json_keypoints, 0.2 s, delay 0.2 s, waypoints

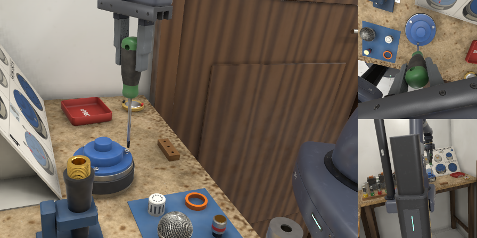R 479 -59 228, -1 0 -100, 84 -54 0, 33. Camera 401 496 392, -1 -91 -42, -99 -3 11
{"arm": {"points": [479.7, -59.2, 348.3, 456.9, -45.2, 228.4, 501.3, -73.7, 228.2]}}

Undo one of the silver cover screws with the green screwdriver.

{"arm": {"points": [481.5, -59.7, 347.8, 478.9, -37.8, 227.8, 482.7, -81.0, 227.7]}}
